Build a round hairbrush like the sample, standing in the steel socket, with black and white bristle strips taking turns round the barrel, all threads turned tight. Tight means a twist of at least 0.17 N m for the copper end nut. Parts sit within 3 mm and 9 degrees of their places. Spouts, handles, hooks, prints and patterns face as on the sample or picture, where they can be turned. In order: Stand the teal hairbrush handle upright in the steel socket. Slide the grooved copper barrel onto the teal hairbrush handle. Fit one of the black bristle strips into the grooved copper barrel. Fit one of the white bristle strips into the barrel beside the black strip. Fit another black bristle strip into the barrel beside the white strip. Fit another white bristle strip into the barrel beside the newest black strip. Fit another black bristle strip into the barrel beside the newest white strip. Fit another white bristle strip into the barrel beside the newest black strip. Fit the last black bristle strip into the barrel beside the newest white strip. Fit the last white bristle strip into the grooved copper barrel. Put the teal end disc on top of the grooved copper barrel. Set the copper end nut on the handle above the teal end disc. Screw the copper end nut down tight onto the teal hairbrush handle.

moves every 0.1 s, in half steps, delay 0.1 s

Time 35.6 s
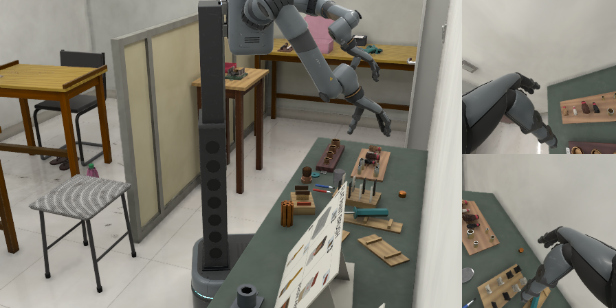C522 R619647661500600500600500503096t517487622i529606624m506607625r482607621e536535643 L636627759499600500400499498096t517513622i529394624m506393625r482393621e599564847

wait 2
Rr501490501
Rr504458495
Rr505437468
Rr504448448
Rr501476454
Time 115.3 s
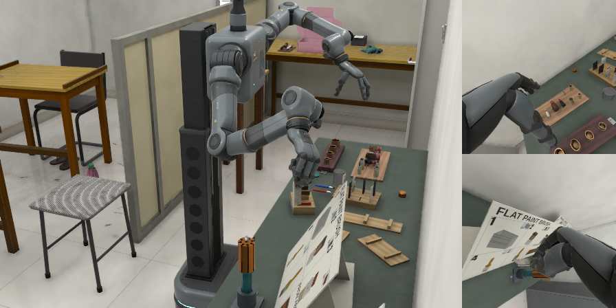C522 R541640551464592484537499407000t523540623i524555622m506544575r487540567e497644632 L625642752492599486411499546096t517513622i529394623m506393625r482393621e571573849

R435474419500520500500
R435476418500522500500
R437480418499522502500
R440486421498520501500
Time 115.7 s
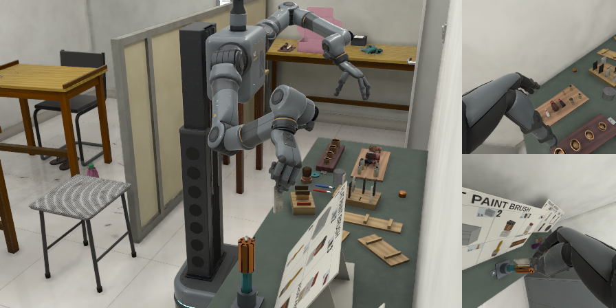C522 R528635535462592491523500403000t523540623i524555622m506544575r487540567e498637625 L625642752492599486411499546096t517513622i529394623m506393625r482393621e571573849

R446496429498520501500
R461516449499514504500
R482534471499508504500
R493538489498504501500
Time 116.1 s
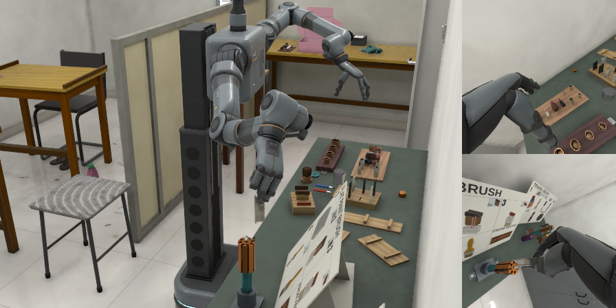C522 R516636520460591497508500400000t523540623i524555622m506544575r487540567e499628619 L625642752492599486411499546096t517513622i529394623m506393625r482393621e571573849

R499532498
R502518501
R502506501
hold
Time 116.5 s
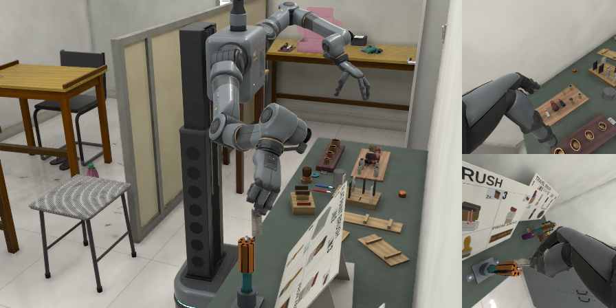C522 R516641519460591497507499400000t523540623i524555622m506544575r487540567e499630620 L625642752492599486411499546096t517513622i529394623m506393625r482393621e571573849

hold
hold
R501504502499500504500
R503510503498502506500
R503514503498502506500
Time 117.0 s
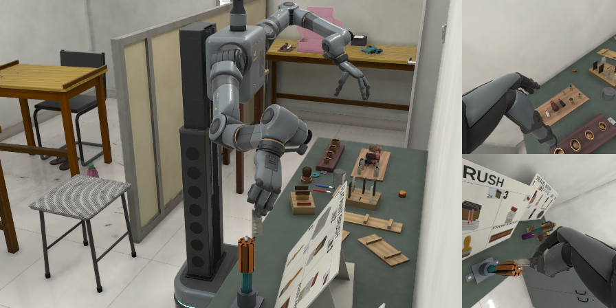C522 R516642519457590496507499400000t523540623i524555622m506544575r487540567e499630621 L625642752492599486411499546096t517513622i529394623m506393625r482393621e571574849

R501514502496502505500
R499512502
R500512500
R500510500
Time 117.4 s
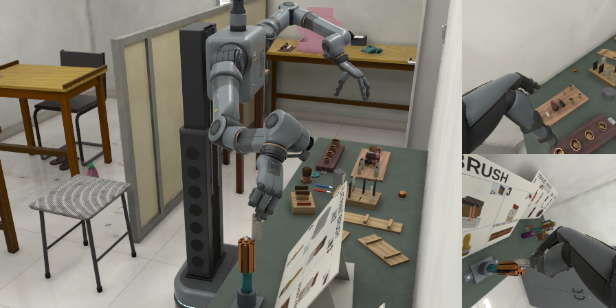C522 R516645520455589495506497400000t523540623i524555622m506544575r487540567e498632622 L625642752492599486411499546096t517513622i529394623m506393625r482393621e571573849

R500508500
R500504500
hold
hold
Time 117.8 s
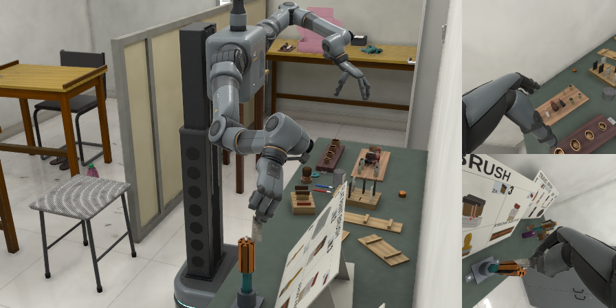C522 R516646520455589495506497400000t523540623i524555622m506544575r487540567e498632622 L625642752492599486411499546096t517513622i529394623m506393625r482393621e571573849

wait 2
R498506499501496498500
R498514501501492498500
R498518506501482498500
R498518508501474498500
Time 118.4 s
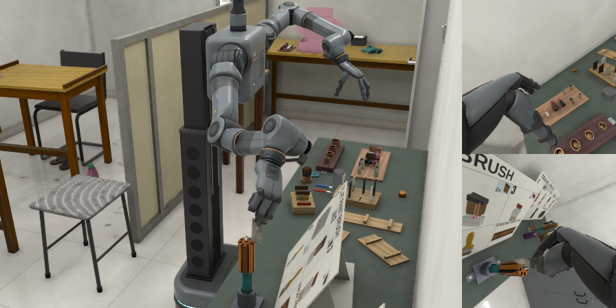C522 R516648520456590493511497401000t523540623i524555622m506544575r487540567e497633623 L625642752492599486411499546096t517513622i529394623m506393625r482393621e571573849

R496516507501474498500
R496514505500476500500e469512513
R498516506500476500500
R498516506500476500500
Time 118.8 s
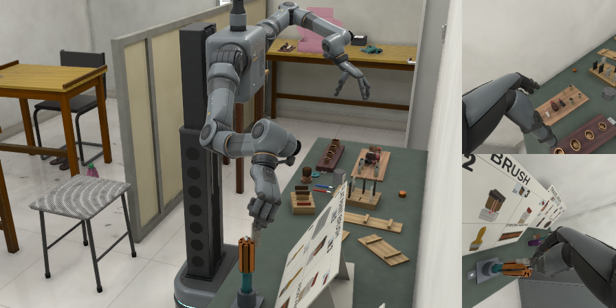C522 R516652521459590484532498405000t523540623i524555622m506544575r487540567e489637627 L625642752492599486411499546096t517513622i529394623m506393625r482393621e571573849

R496514505500478500500
R496512505500480500500
R498512508501480498500
R496514505501478498500
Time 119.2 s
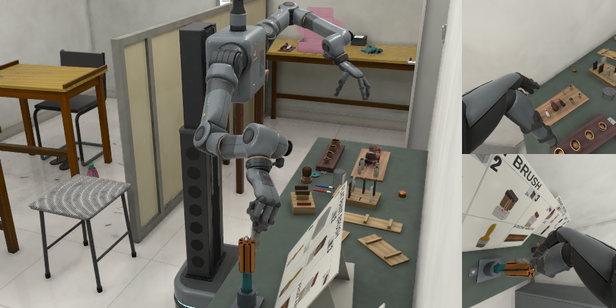C522 R515655522462590478546498411000t523540623i524555622m506544575r487540567e486639629 L625642752492599486411499546096t517513622i529394623m506393625r482393621e571573849

R496514505500476500500
R494514505500476500500
R494512505500478500500
R494514505500478500500
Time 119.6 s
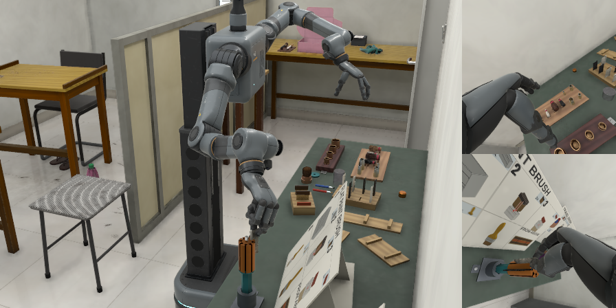C522 R514658523467590471562498422000t523540623i524555622m506544575r487540567e480641632 L625642752492599486411499546096t517513622i529394623m506393625r482393621e571574849

R496516505500476500500
R494516505500474500500
R495518503500480500500
R498520501501490498500
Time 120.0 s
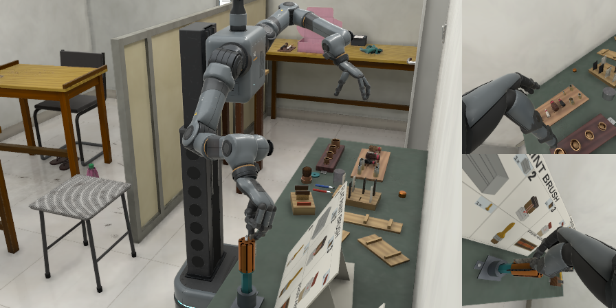C522 R514662524473590466575498434000t523540623i524555622m506544575r487540567e476641634 L625642752492599486411499546096t517513622i529394623m506393625r482393621e571573849

R499514502501496498500
hold
hold
hold
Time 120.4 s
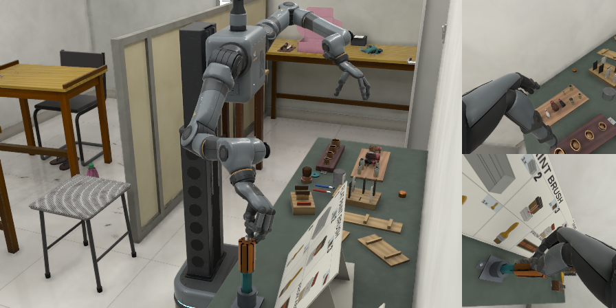C522 R514664524474590465576497436000t523540623i524555622m506544575r487540567e475641634 L625642752492599486411499546096t517513622i529394623m506393625r482393621e571573849

Rt500495500i500502500
Rt501495500
Rt502495500i500502500
Rt501496501i500503501
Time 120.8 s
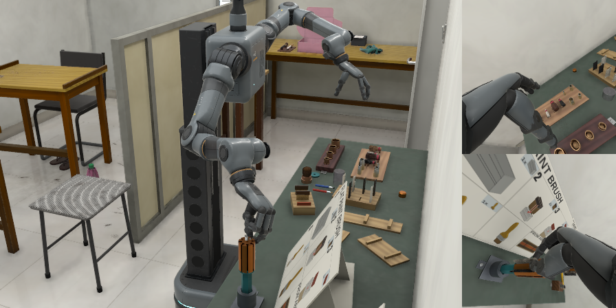C522 R514664524474590466576497435000t523536623i524556622m506544575r487540567e476641634 L625642752492599486411499546096t517513622i529394623m506393625r482393621e571573849

Rt499499501i500503501
Ri500501501
Rt499502500
hold
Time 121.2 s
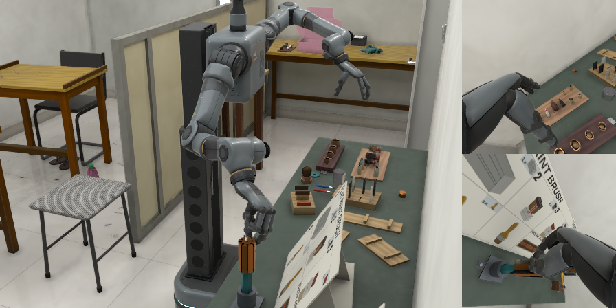C522 R514664524474590466576497435000t523534624i525558624m506544575r487540567e476641634 L625642752492599486411499546096t517513622i529394623m506393625r482393621e571573849

hold
R499494502
R501486502
R505474506
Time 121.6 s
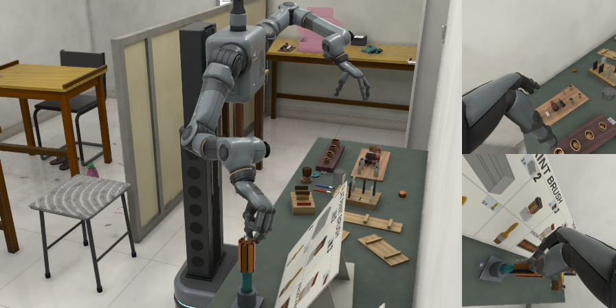C522 R514663524474590466576497435000t523535624i525558624m506544575r487540567e475641634 L625642752492599486411499546096t517513622i529394623m506393625r482393621e571573849

R506466508
R505472506
R501482502
R502490501
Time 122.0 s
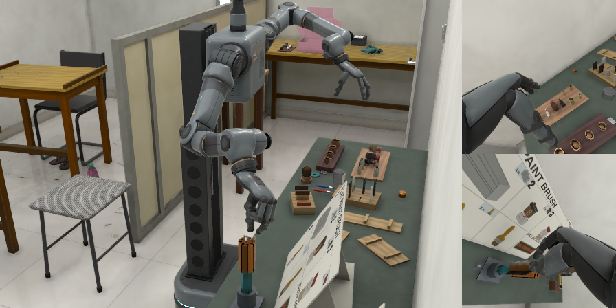C522 R515657525474590466576497435000t523535624i525558624m506544575r487540567e475640633 L625642752492599486411499546096t517513622i529394623m506393625r482393621e571574849

hold
hold
hold
Rt494495500i501505502
Rt494489500i501510502
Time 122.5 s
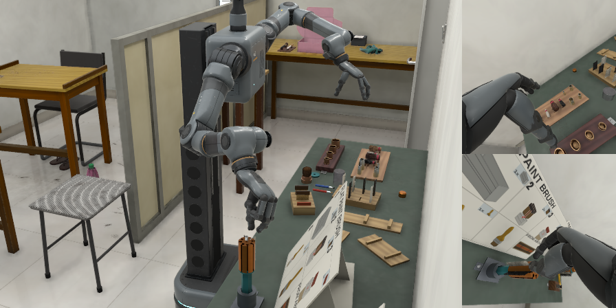C522 R515656525474590466576497435000t523535624i525558624m506544575r487540567e475640633 L625642752492599486411499546096t517513622i529394623m506393625r482393621e571573849

Rt495485500i501515501
Rt498482500i501515500
Rt499482500i502517500
Rt500482500i502518500
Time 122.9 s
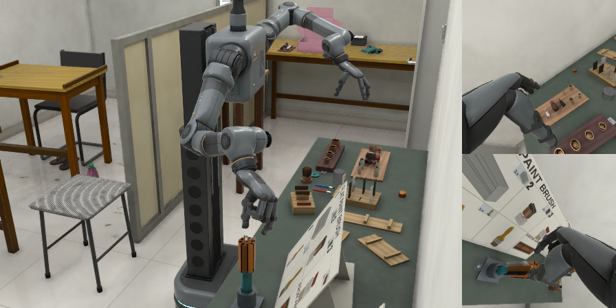C522 R515656525474590466576497435029t517515624i526577625m506544575r487540567e475640633 L625642752492599486411499546096t517513622i529394623m506393625r482393621e571573849

Rt500483500i502519500
Rt500483499i502518499
Rt500484498i501513499
hold
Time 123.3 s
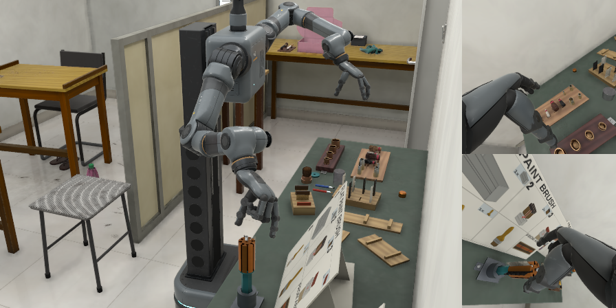C522 R515656525474590466576497435062t517493623i529601625m506544575r487540567e475640633 L625642752492599486411499546096t517513622i529394623m506393625r482393621e571573849

Rt500494499i500505499
hold
R501500502t500501501i499495501
R505502512t500507502i499489501
R513504525t500512502i499489501
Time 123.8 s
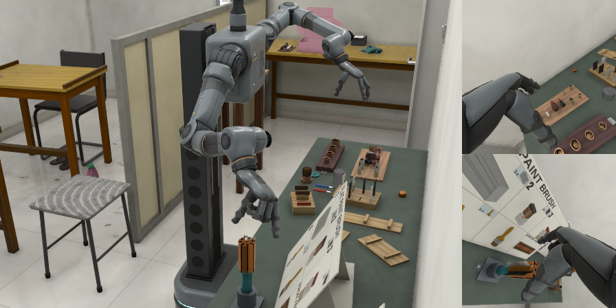C522 R515657526474590466576497435067t517489622i529601625m506544575r487540567e475640634 L625642752492599486411499546096t517513622i529394623m506393625r482393621e571573849

R525506543500498500500t500513501i499489500
R534510559t500512500i499489500
R534510559499498502500t500509500i499490500
R536510555502496501500t500510500i499490500
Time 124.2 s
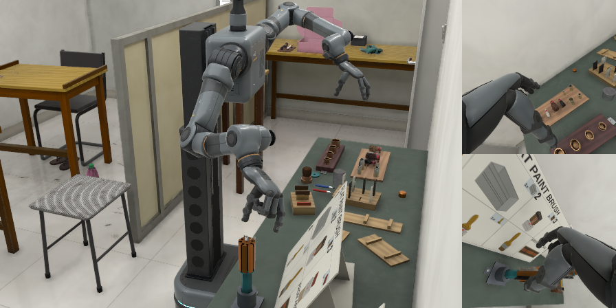C522 R521658536474590465577497436044t517504624i527586625m506544575r487540567e473645640 L625642752492599486411499546096t517513622i529394623m506393625r482393621e571574849

R540512562502496501500t500510500i499489500
R547516573t500509500i499489500
R555516580502496501500t500508500i499487500
R558512583t500507500i499488500
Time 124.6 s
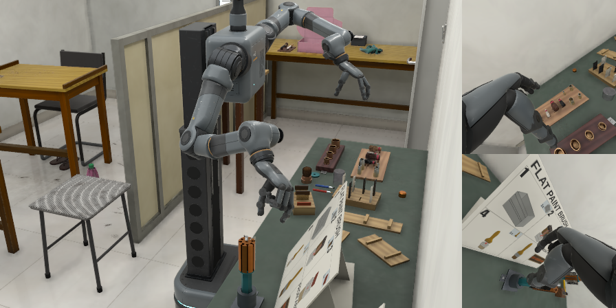C522 R531661551475590465579498438027t517515624i526573625m506544575r487540567e473651647 L625642752492599486411499546096t517513622i529394623m506393625r482393621e571574849

R560512585502496501500t500508499i499493499
R560514585500494500500t500510499i500495499
R558514583t500502499i500497499
R560512583502496501500t500502500i499494499m500500498r500500498
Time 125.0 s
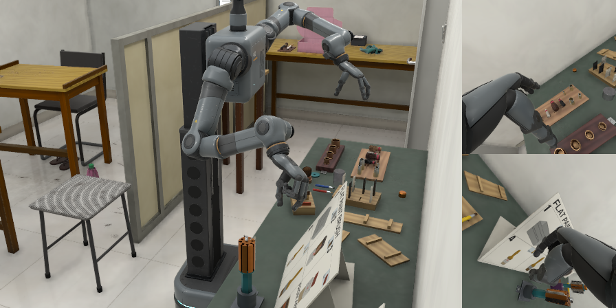C522 R544664569476590464581498441012t517525623i525563625m506544575r487540567e475655655 L625642752492599486411499546096t517513622i529394623m506393625r482393621e571574849

R562510584502496501500i500500501m500500499r500500499
R560508583502496501500t500503501i500501501
R560508583502496501500t500505500m500500501r500500501
R560510583502494501500t500503500
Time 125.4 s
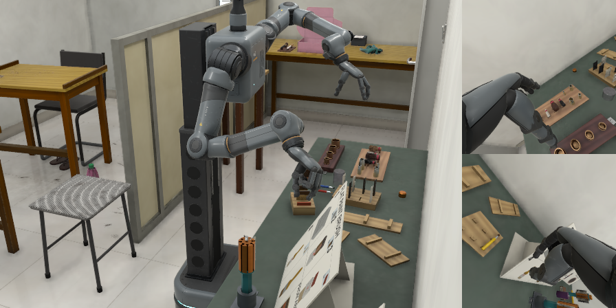C522 R556666586476590464582499443011t517525624i525561625m506544574r487540566e479658659 L625642752492599486411499546096t517513622i529394623m506393625r482393621e571574849

R560510583t500504500
R558510583500496500500
R551510572502496501500
R546508562502496501500
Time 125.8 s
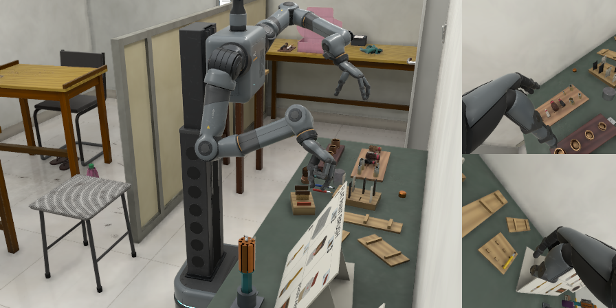C522 R571668606478590463584499446006t517530624i525562625m506544575r487540567e486661664 L625642752492599486411499546096t517513622i529394623m506393625r482393621e571574849

R541508558
R543510559501496498500
R550514570
R558518578502496501500
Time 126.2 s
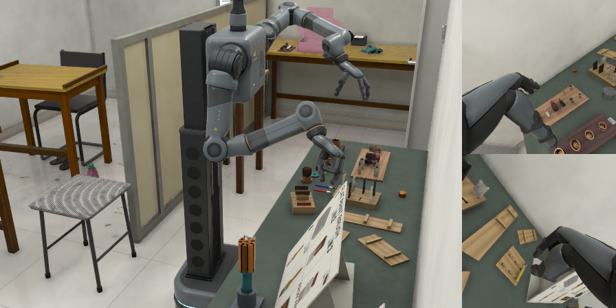C522 R581670620479590463586499448005t517531624i525562625m506544575r487540567e492663668 L625642752492599486411499546096t517513622i529394623m506393625r482393621e571573849

R560522583502496501500
R560526583502494501500e537500497
R560530579e537496482
R559534574500496500500e542498494
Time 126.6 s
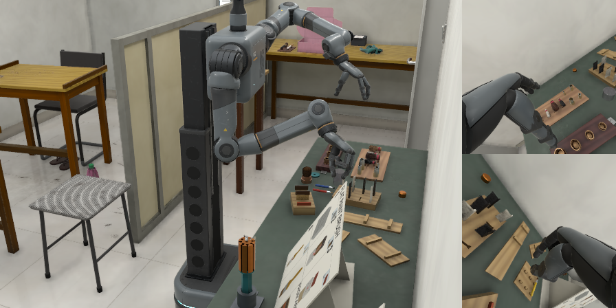C522 R594676638479590463587500451005t517531624i525562625m506544575r487540567e501663668 L625642752492599486411499546096t517513622i529394623m506393625r482393621e571573849

R556536569500496500500e540496491
R548534563502496501500e536496492
R535526544
R520516525502498499500
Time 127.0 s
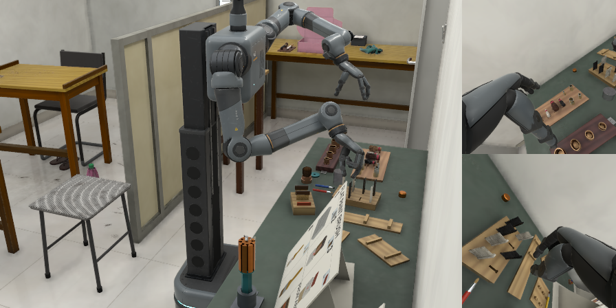C522 R605683651480590462588500453005t517531624i525562625m506544575r487540567e508663667 L625642752492599486411499546096t517513622i529394623m506393625r482393621e571574849

R507506511
R501502502
hold
hold
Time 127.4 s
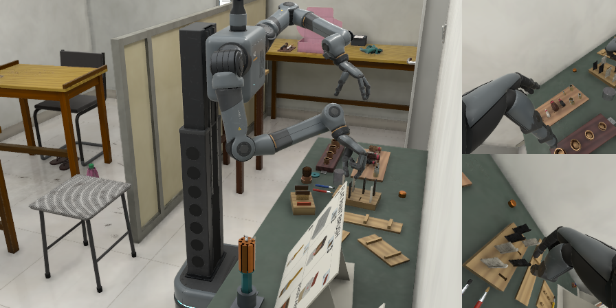C522 R607685655480591463589500454005t517531624i525562625m506544575r487540567e510663668 L625642752492599486411499546096t517513622i529394623m506393625r482393621e571574849

hold
R500508500
R500516500
R501524498
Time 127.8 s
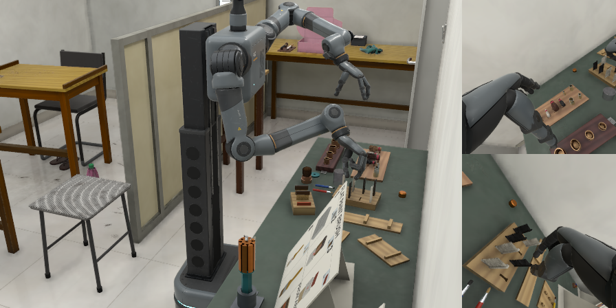C522 R608687655480591463589500454005t517531624i525562625m506544575r487540567e510663668 L625642752492599486411499546096t517513622i529394623m506393625r482393621e571574849

R501530498
R500528500
R498520501
R498510499
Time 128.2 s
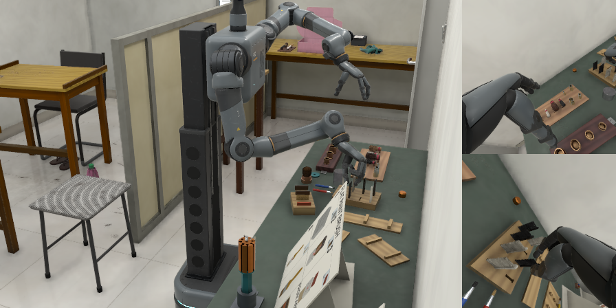C522 R608692655480591463589500454005t517531624i525562625m506544575r487540567e508663669 L625642752492599486411499546096t517513622i529394623m506393625r482393621e571574849

hold
R500500500
hold
Rt505503501i500498500
Rt505504500i499495498
Rt505505500
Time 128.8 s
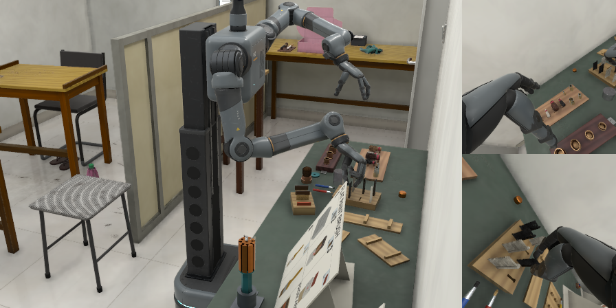C522 R607693655480591463589500454005t518531624i525561625m506544575r487540567e508663669 L625642752492599486411499546096t517513622i529394623m506393625r482393621e571574849

Rt503506499i500495498
Rt502505499i500495498
Ri500495498
Rt500503500i500495498
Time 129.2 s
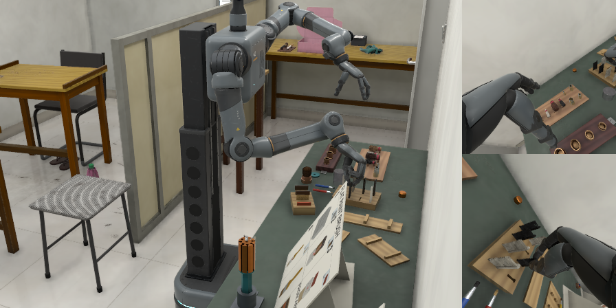C522 R607693655480591463589500454000t523537624i524555623m506544575r487540567e508663669 L625642752492599486411499546096t517513622i529394623m506393625r482393621e571574849

Rt500505499i500495498
hold
Rt500507498
Rt500508498
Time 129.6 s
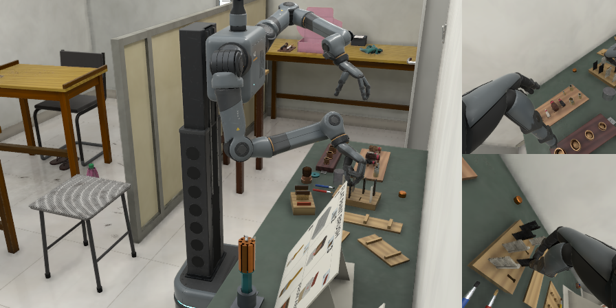C522 R607693655480591463589500454000t523538624i524554622m506544575r487540567e508663669 L625642752492599486411499546096t517513622i529394623m506393625r482393621e571574849

hold
Rt501508498
R500498500
R500488500
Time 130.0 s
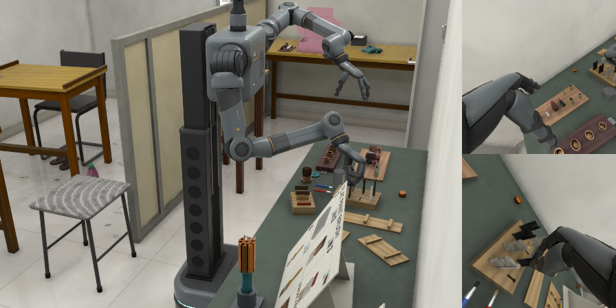C522 R607693655480591463589500454000t523540624i524555623m506544575r487540567e508663669 L625642752492599486411499546096t517513622i529394623m506393625r482393621e571574849

R500476500
R500462500
R500448500
R500430500
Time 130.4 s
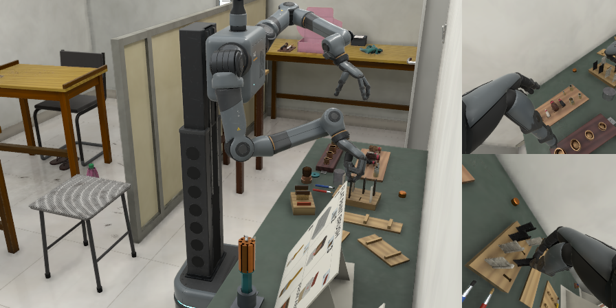C522 R607688655481591463589500454000t523540624i524555623m506544575r487540567e509663669 L625642752492599486411499546096t517513622i529394623m506393625r482393621e571574849

R500422500e526492483
R500438500e523490478
R500462500
R500482500
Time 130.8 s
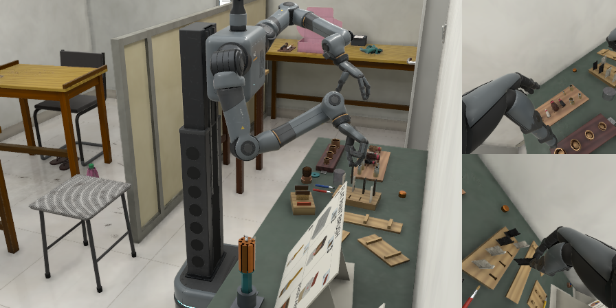C522 R607673655481591463589500454000t523540624i524555623m506544575r487540567e514662666 L625642752492599486411499546096t517513622i529394623m506393625r482393621e571573849

hold
hold
hold
R493498489500502500500
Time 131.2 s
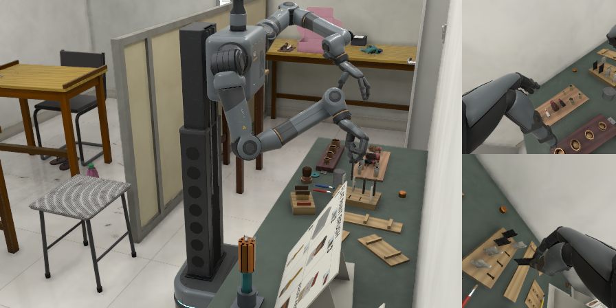C522 R608671655481591463589500454000t523540624i524555623m506544575r487540567e515661666 L625642752492599486411499546096t517513622i529394623m506393625r482393621e571573849

R485494474500504500500
R472490454501506498500
R459484435501510496500
R450480424501514496500
